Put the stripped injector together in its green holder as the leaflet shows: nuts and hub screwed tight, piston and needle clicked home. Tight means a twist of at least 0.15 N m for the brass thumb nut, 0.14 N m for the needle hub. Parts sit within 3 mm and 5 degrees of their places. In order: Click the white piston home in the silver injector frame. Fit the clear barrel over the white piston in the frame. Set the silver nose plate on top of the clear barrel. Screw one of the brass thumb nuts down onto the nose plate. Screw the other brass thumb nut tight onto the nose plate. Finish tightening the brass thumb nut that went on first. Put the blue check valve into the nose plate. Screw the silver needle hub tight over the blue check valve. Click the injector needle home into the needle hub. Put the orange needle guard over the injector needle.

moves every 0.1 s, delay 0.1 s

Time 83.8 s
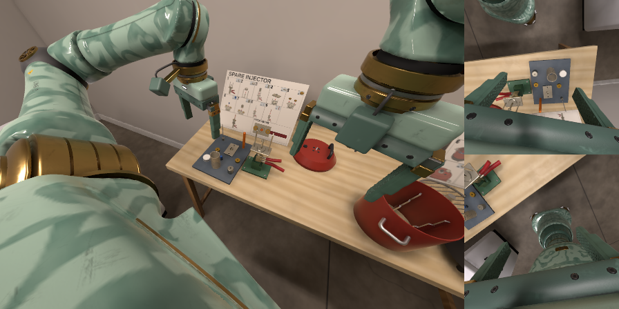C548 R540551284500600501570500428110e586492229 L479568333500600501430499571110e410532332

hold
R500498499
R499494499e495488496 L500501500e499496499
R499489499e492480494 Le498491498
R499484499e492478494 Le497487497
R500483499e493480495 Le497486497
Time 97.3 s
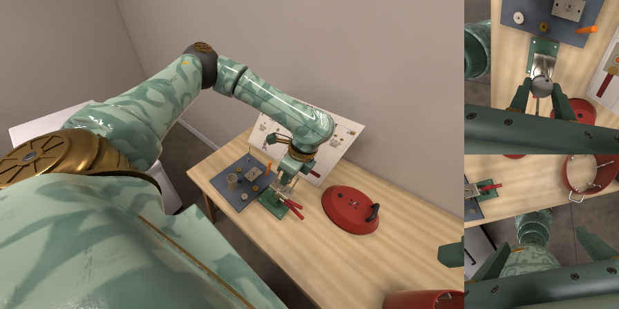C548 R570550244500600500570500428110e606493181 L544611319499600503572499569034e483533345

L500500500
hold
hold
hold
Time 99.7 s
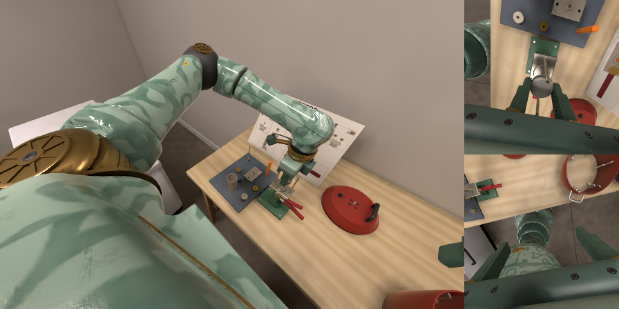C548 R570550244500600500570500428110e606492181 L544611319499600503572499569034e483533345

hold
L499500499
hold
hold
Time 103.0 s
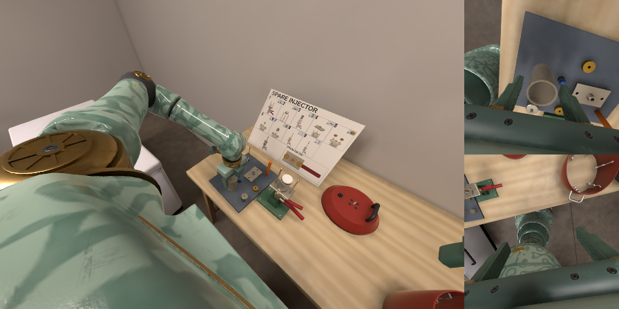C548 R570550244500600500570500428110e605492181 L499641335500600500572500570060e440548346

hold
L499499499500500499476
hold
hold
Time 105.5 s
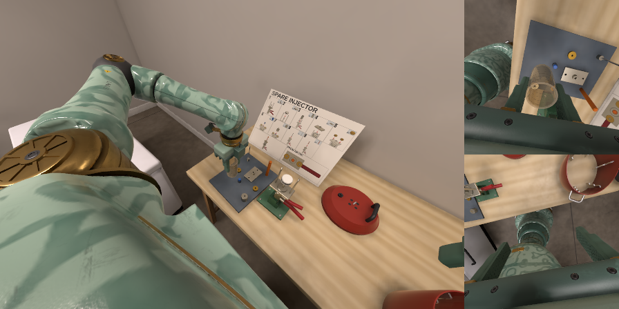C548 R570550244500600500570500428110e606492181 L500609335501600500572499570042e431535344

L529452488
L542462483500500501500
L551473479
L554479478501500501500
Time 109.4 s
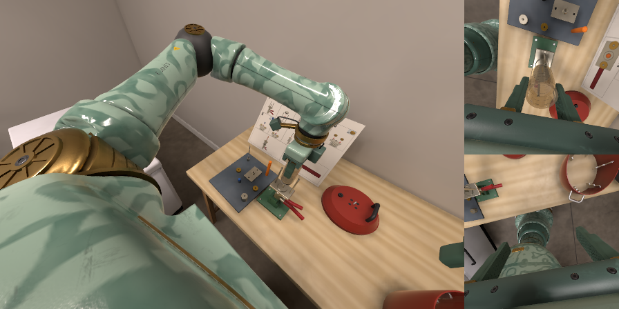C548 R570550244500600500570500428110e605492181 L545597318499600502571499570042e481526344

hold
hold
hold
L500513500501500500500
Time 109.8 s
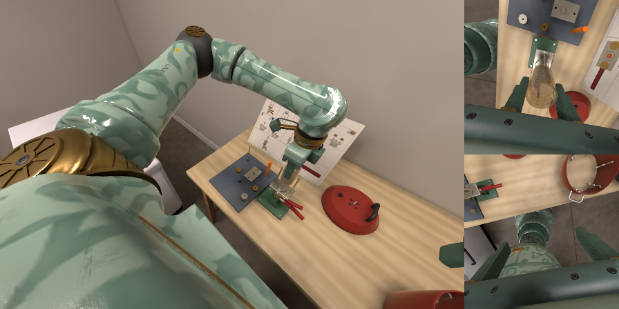C548 R570550244500600500570500428110e605492181 L545598318499600502571499570042e481526344

L500525501
L500528501
L499524502
L499518501
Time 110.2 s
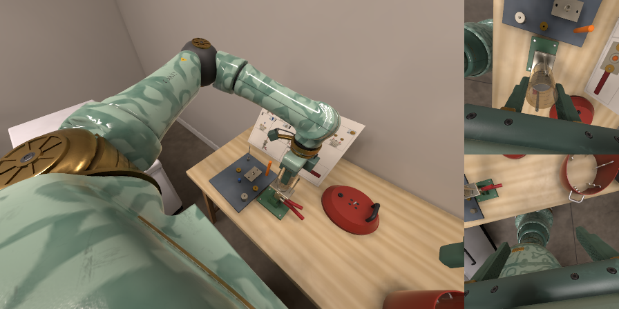C548 R570550244500600500570500428110e605492181 L545609319499600503572499570042e483533345

L499511500500499500500
L500505500
hold
hold
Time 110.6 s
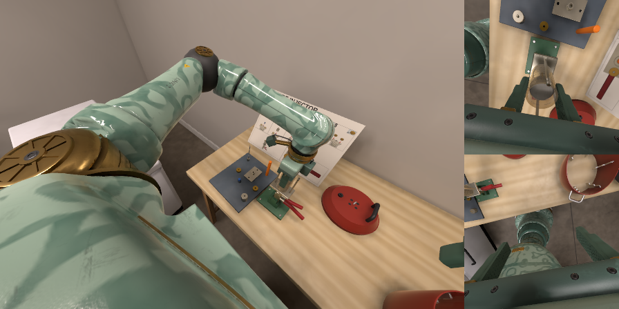C548 R570550244500600500570500428110e605492181 L545612319499600503571499570042e483535345

hold
L500500500500500499515
hold
hold
L499499499
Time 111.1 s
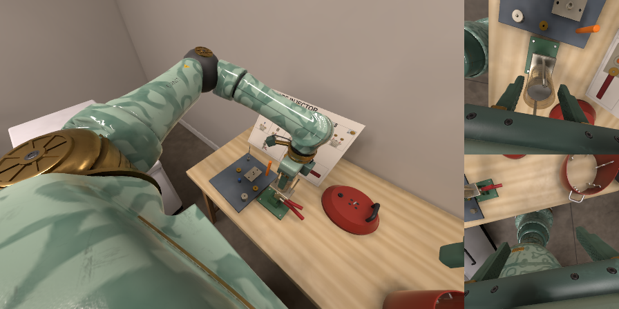C548 R570550244500600500570500428110e605492181 L545612319500600503571498570057e483535345

hold
hold
hold
hold
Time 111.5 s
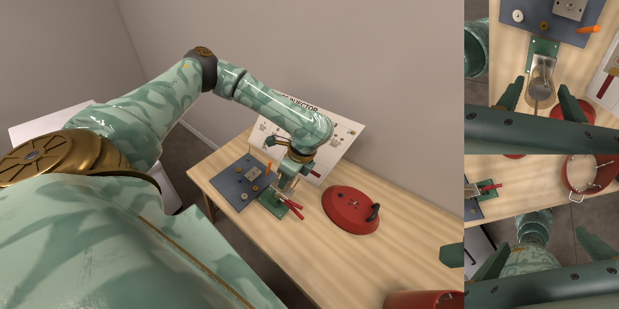C548 R570550244500600500570500428110e605492181 L545612319500600503571498570057e482535345

hold
L498493503500504500500
L495489508500511500500
L490495517500523500500
L485505526500535499504
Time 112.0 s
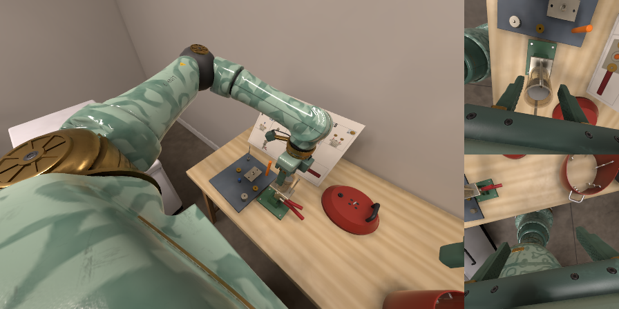C548 R570550244500600500570500428110e605492181 L543609322500600503582499557057e479535346

L481512533500544499500
L478516536500548499500e468517505
L477518536500550500500
L478518536500550499504
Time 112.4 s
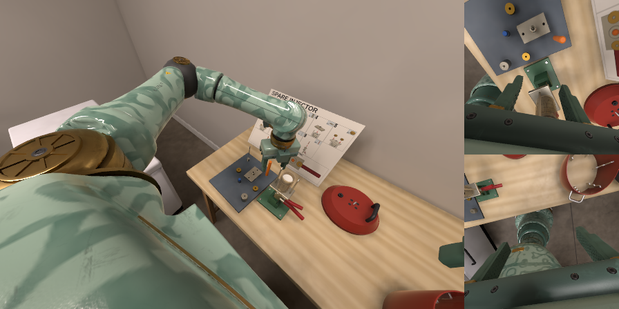C548 R570550244500600500570500428110e606493181 L534616337501600501600500493061e466543348

L479522536500549499500
L480528534500546500500
L484537525501535500500
L490543515501523499500
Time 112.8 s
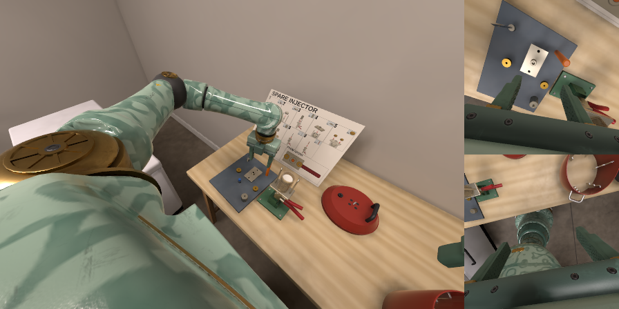C548 R570550244500600500570500428110e606493181 L526628350500600500576500435065e458552348

L496539507501511499500e503517497
L499529502
L500516499
L500505499500500500500
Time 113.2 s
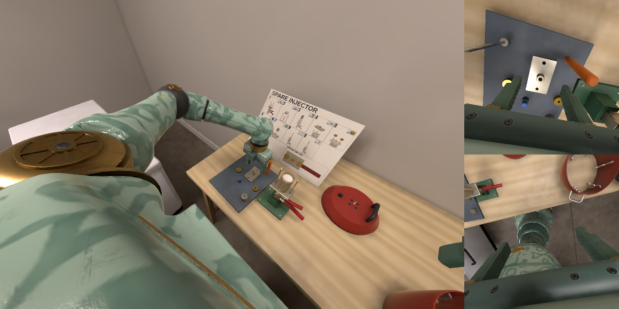C548 R570550244500600500570500428110e605492181 L524641352500600500570500428065e459557347

hold
hold
L498512499500501500500
L496524499500502500500
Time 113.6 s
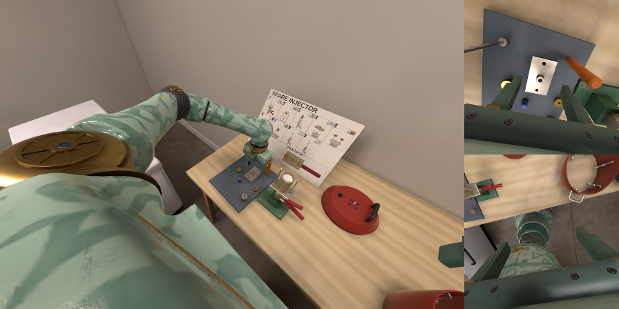C548 R570550244500600500570500428110e606492181 L524642352500600500569500428065e459558346

L497528499
L499522499
L500512499
hold
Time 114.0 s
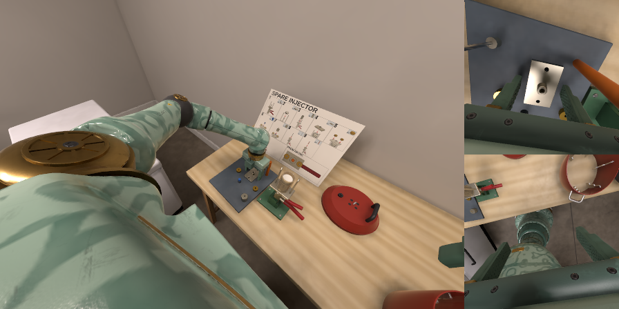C548 R570550244500600500570500428110e605492181 L523652352499600500568500427065e461563345

hold
L499500500500500499475
hold
L500499500500500500500
L500499500
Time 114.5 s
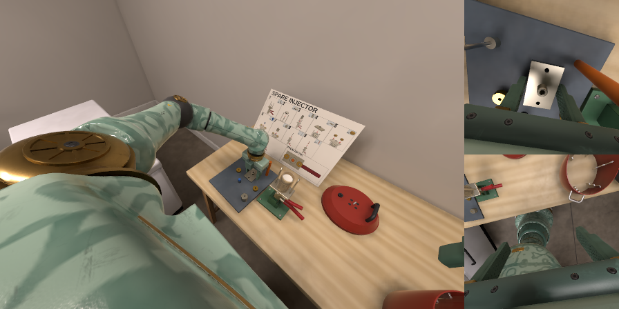C548 R570550244500600500570500428110e606492181 L523652352500600500568500427047e460563345

hold
L500499499500500500492
hold
L500499500
hold
L500497500
L500486499
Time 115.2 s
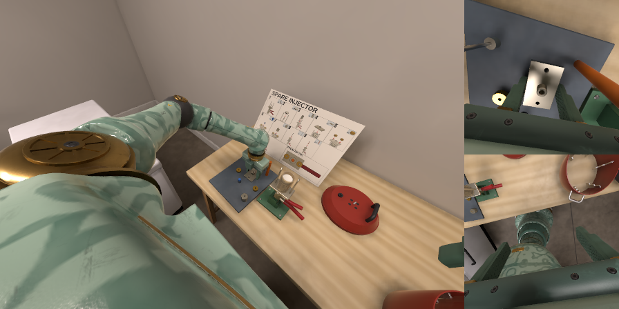C548 R570550244500600500570500428110e606492181 L523652352500600500568500427047e460563345

L499471500
L499455500
L500445500
L500440500
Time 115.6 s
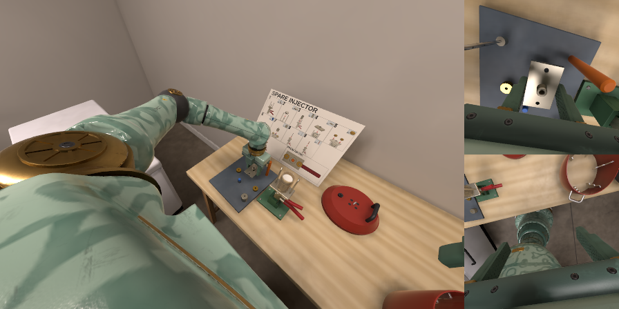C548 R570550244500600500570500428110e606492181 L523638352501600500568500427047e456555347

L500438500e492468505
L499437499e495466504
L501438497500499501500
L505444491499490501500
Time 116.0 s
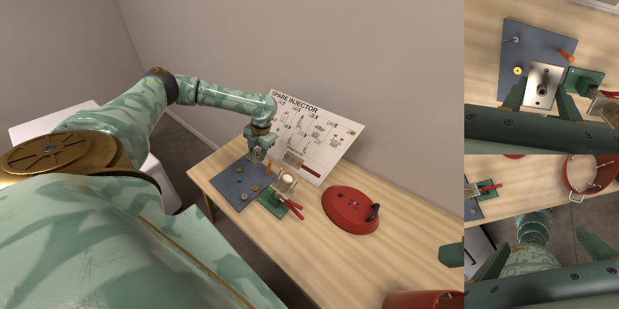C548 R570550244500600500570500428110e606492181 L523613352501600500569500427047e453542349

L511451483499480501500
L518465473500469501500
L523478466500460500500
L525489462500455500500
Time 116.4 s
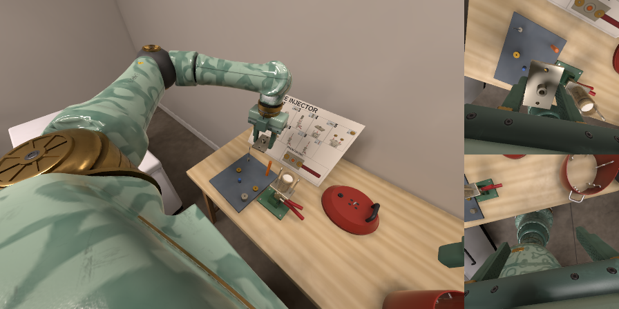C548 R570550244500600500570500428110e606492181 L529595344501600501589500455047e459532349

L524494462500454501500
L524496462500454501500
L524497462501454501500
L523497463501456501500
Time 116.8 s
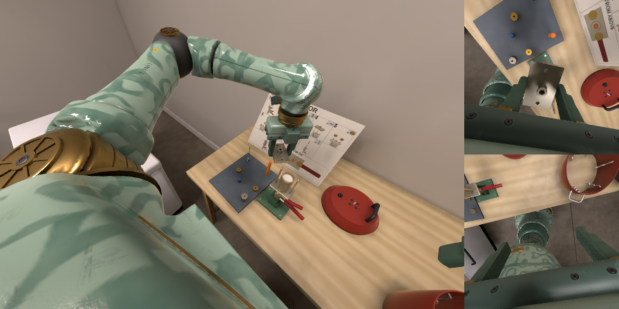C548 R570550244500600500570500428110e606492181 L540593328500600502598499520047e474524346

L521497467501460501500
L516497475500469501500
L511498483500479500500
L505499491500489500500
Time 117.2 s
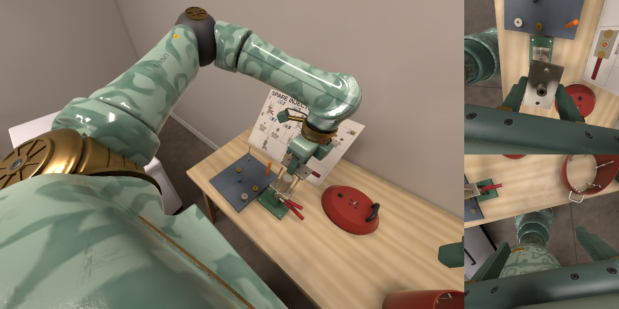C548 R570550244500600500570500428110e605492181 L548592316498600504575499566047e486518341

hold
hold
hold
L493505506497500499500
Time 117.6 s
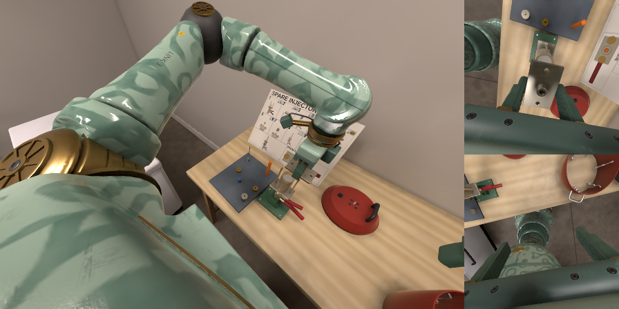C548 R570550244500600500570500428110e606492181 L549592315498600504571499571047e487518340

L488510512495500499500
L490514511496499500500
L495515506
L498510501500500500500
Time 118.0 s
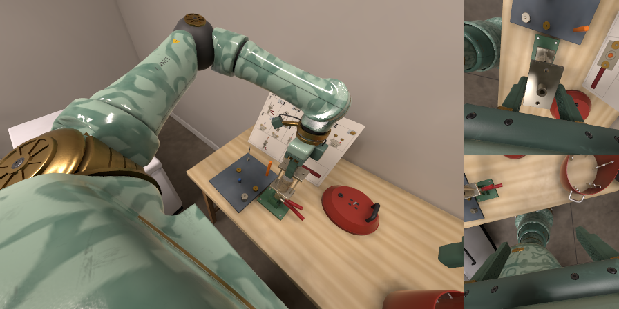C548 R570550244500600500570500428110e606492181 L545598318498600499570502571047e482523343

hold
hold
hold
hold
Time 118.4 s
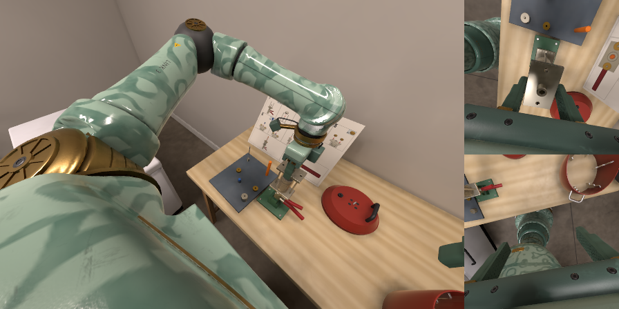C548 R570550244500600500570500428110e606492181 L545599318499600499570502571047e482523344

L500500500
L500501500500500501500
L500503500
L500504499
L499505499
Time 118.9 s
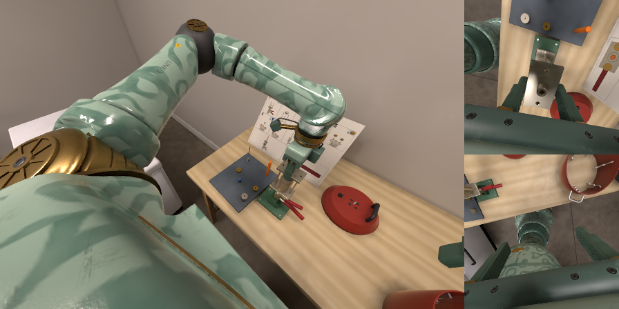C548 R570550244500600500570500428110e606492181 L545600319498600499570503571047e482524343

L500499500
hold
L500499500
hold
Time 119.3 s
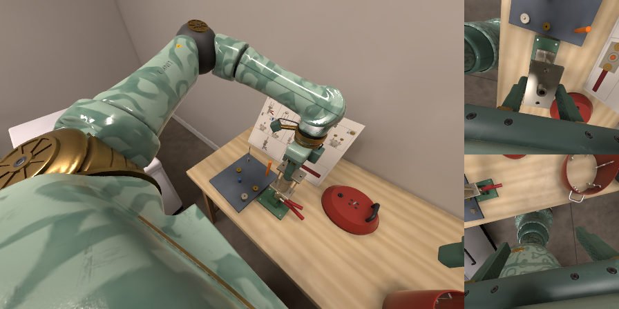C548 R570550244500600500570500428110e605492181 L545600319498600499570503571047e482524343

hold
hold
L504490495
L508481489
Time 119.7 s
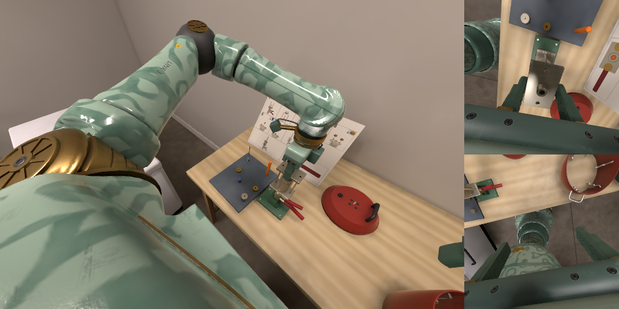C548 R570550244500600500570500428110e606492181 L545599319498600499570503571047e483523343

L511480485
L512485484
L509492489
hold
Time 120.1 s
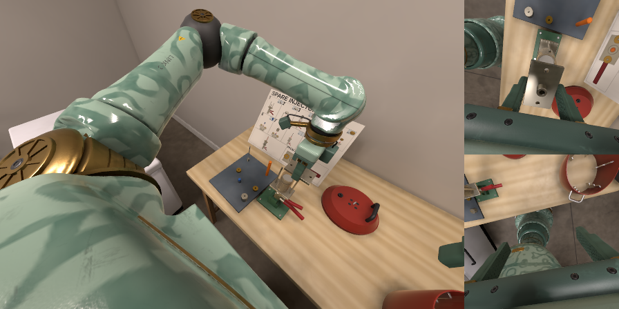C548 R570550244500600500570500428110e605492181 L550592313498600499570502571047e488519340

L500499500499500500500
hold
L499499500
L498500501
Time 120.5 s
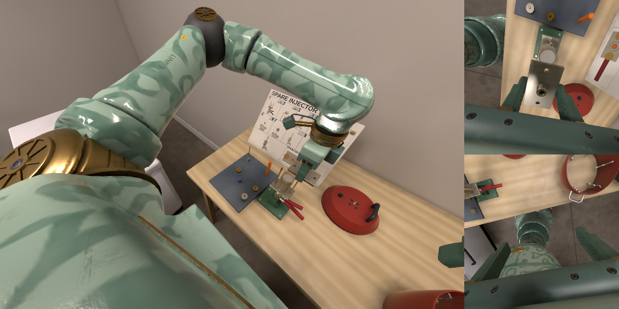C548 R570550244500600500570500428110e606492181 L550592313498600498570503571047e488519340

L491504510500501499500
L485509518
L486514517
L491516510
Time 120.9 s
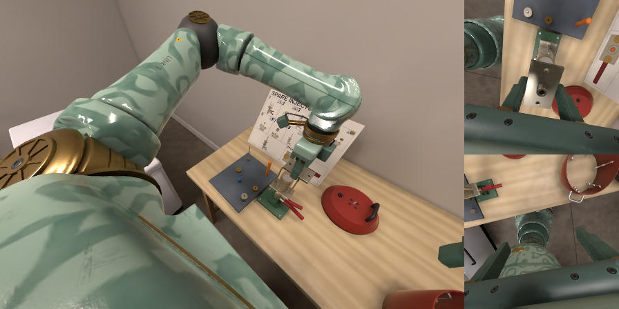C548 R570550244500600500570500428110e606492181 L546595317499600498571503570047e482522343

L497510503
L500503500500500499500
hold
hold
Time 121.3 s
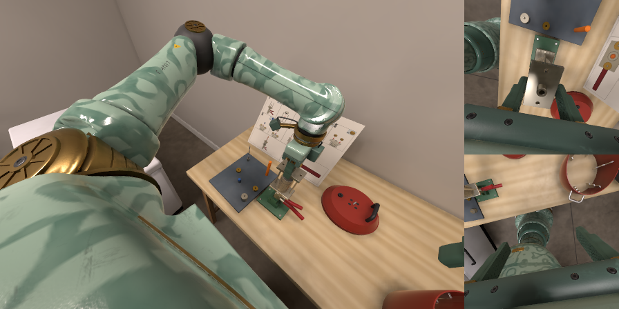C548 R570550244500600500570500428110e605492181 L545599319499600498571502570047e481525344

hold
L500500499
L499501499500499501500
L499503500
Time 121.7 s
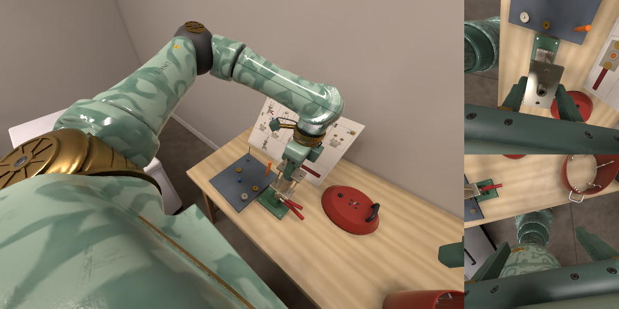C548 R570550244500600500570500428110e606492181 L545599319499600497571503571047e481525344

L500504500
L500504500
L500499500
hold
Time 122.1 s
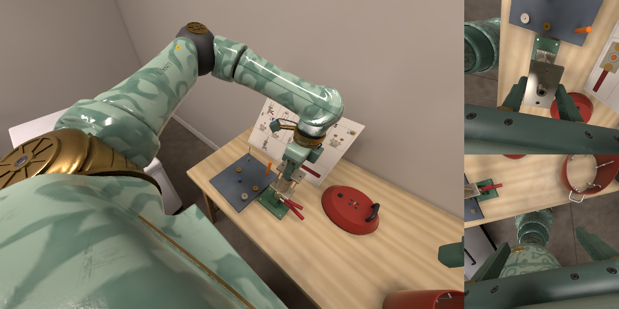C548 R570550244500600500570500428110e606493181 L545600319498600498571503571047e482525344

L500499500
hold
hold
hold
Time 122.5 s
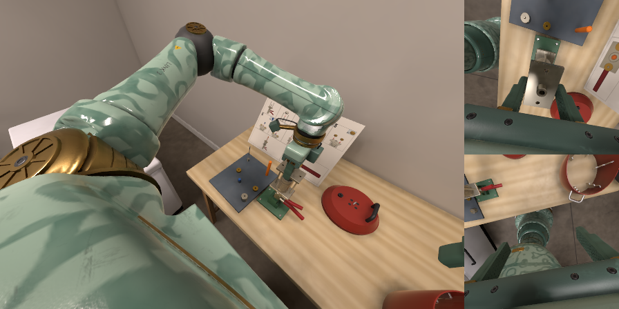C548 R570550244500600500570500428110e606492181 L545600319498600497570503571047e481525344

L504490495
L508481490
L512480485
L513485484
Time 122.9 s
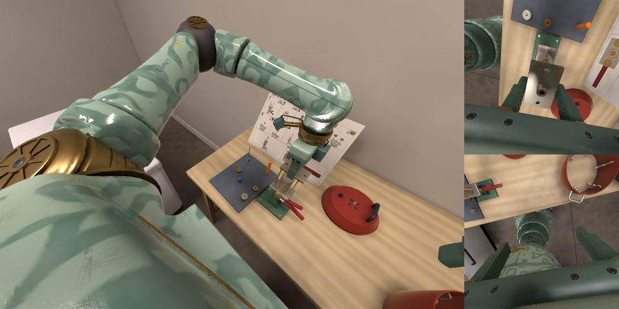C548 R570550244500600500570500428110e606492181 L548594315498600498570503571047e485521342

L508492490
L502497496
hold
hold
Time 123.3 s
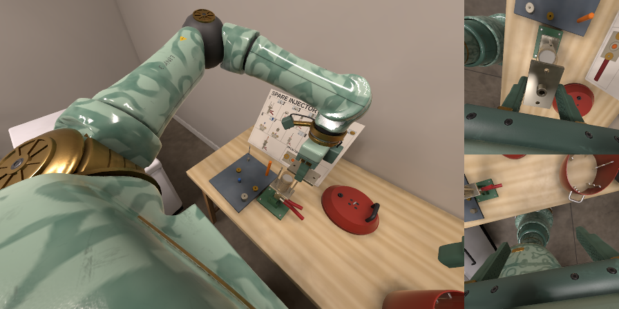C548 R570550244500600500570500428110e606492181 L550592313498600498570503571047e487520341

L492504509500500499500
L485509517
L485514516499501499500
L491515509
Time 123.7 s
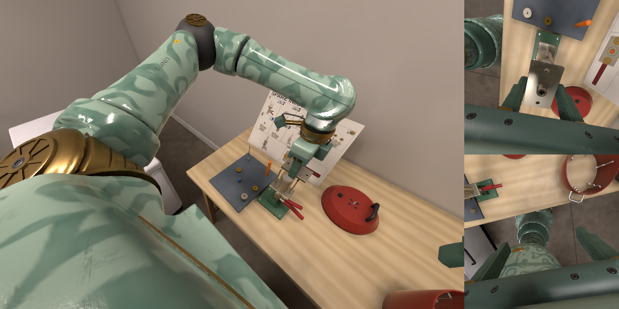C548 R570550244500600500570500428110e606492181 L546596318500600497571503571047e481523344

L497510503500500500500
hold
hold
hold
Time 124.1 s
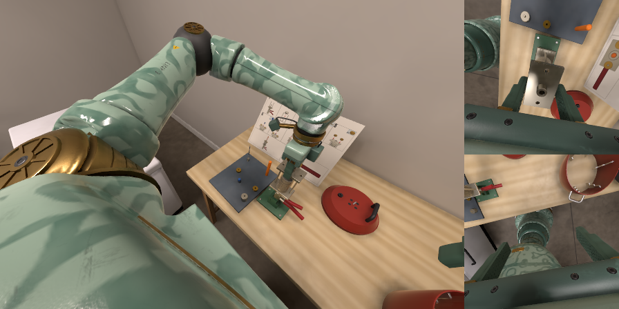C548 R570550244500600500570500428110e605492181 L545599319500600497571503571047e480525344

hold
L500500500
L500502500501500500500
L499503500
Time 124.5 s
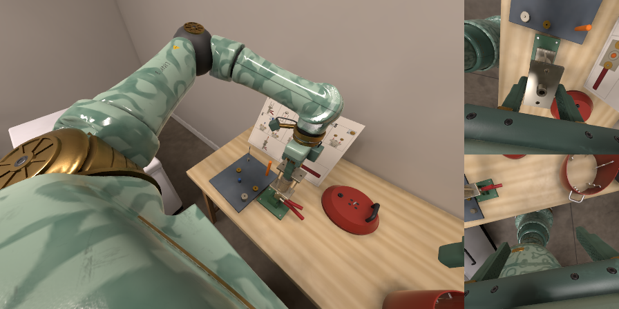C548 R570550244500600500570500428110e605492181 L545599319500600497571502571047e481525344

L499504499
L499504499
L500499500
hold
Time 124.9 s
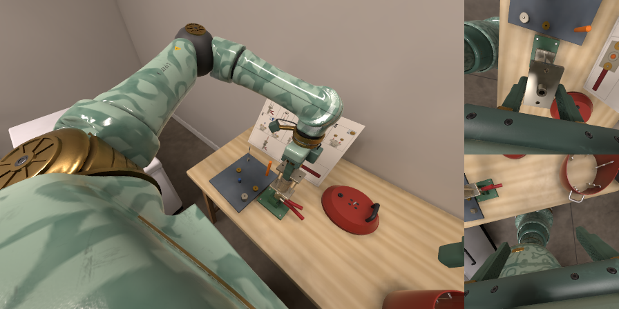C548 R570550244500600500570500428110e606493181 L545600319499600498571502570047e481525344

hold
hold
L499499499
hold
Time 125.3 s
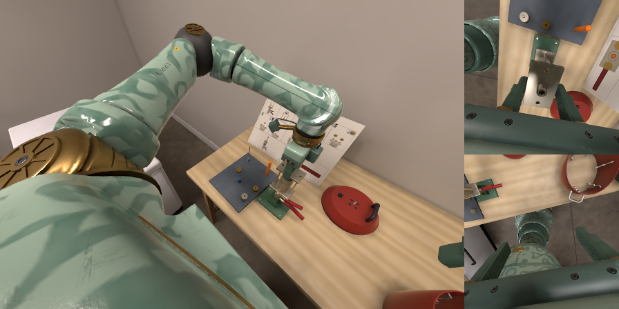C548 R570550244500600500570500428110e606492181 L545600319500600498571502570047e481525344

L500499499
L500498499499499500500
L500497498498499499500
hold
L499499499
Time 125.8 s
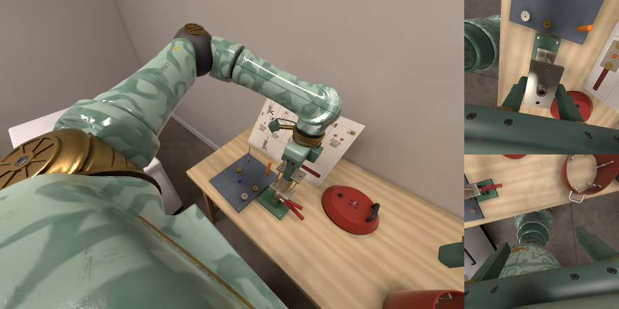C548 R570550244500600500570500428110e606492181 L545599318500600496570503571047e480526345

L499499499
hold
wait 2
L500500500
L500501500
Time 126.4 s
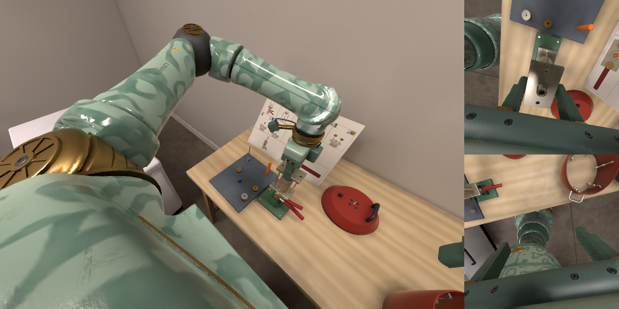C548 R570550244500600500570500428110e606492181 L545599318500600496570503571047e480526345

L499503500
L499504500
L499504499
L500504499
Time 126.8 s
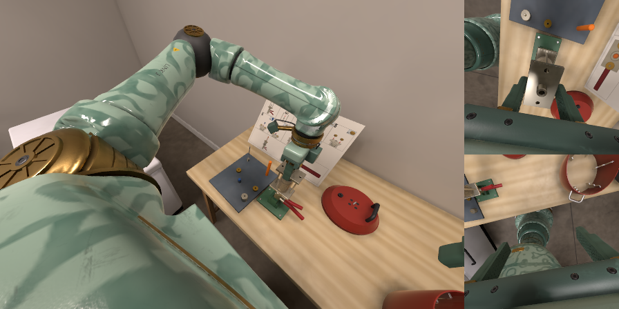C548 R570550244500600500570500428110e606492181 L545601318500600496570503571047e480527345

L500505500
L500505500
L499504500503500500500
L499504499505500500500
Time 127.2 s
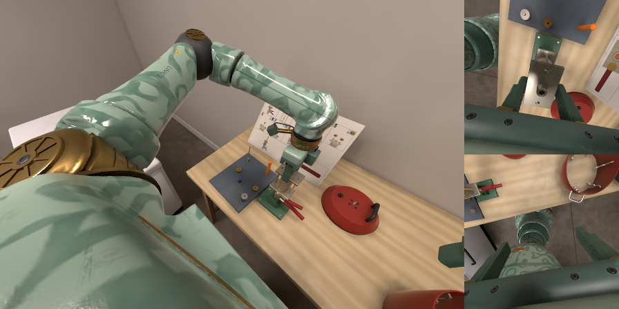C548 R570550244500600500570500428110e606492181 L545603318500600496570502571047e481528345

L500504499504500500500
L500504499
L499504500
L499504500
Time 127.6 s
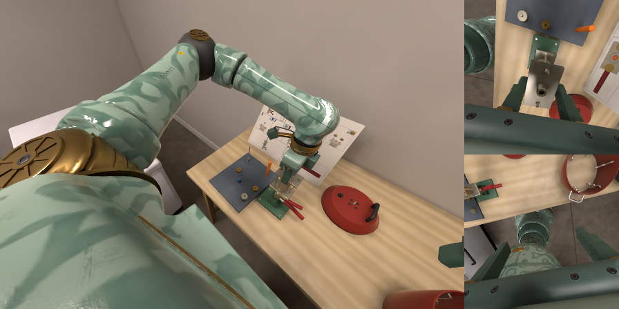C548 R570550244500600500570500428110e605492181 L545605318500600501570499571047e482528344

L500499500500500500500
L499499499
hold
hold
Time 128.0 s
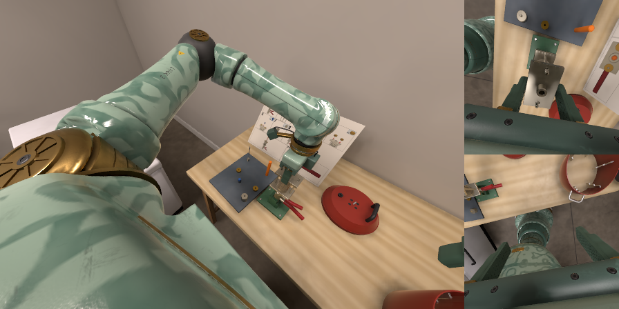C548 R570550244500600500570500428110e605492181 L545605318501600501570499571047e482528344

hold
hold
L500500500500500501514
hold
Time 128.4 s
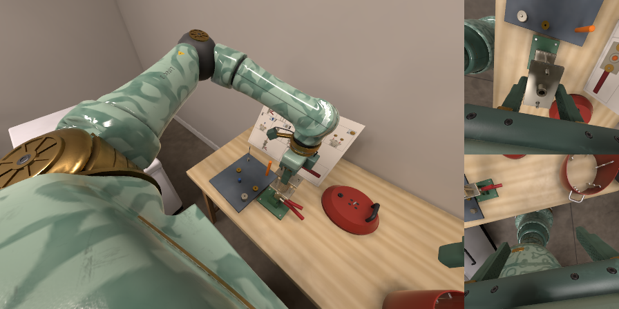C548 R570550244500600500570500428110e606492181 L545605318500600501570499571047e482528344

hold
hold
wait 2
L497491502
L492483505500500500490
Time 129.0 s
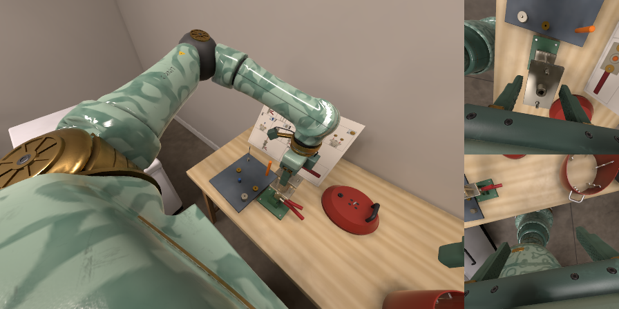C548 R570550244500600500570500428110e606492181 L545605318500600501570500571061e482527344

L480481515500498499500
L468486523499497500484
L462496528499497500500
L464508527500497500500
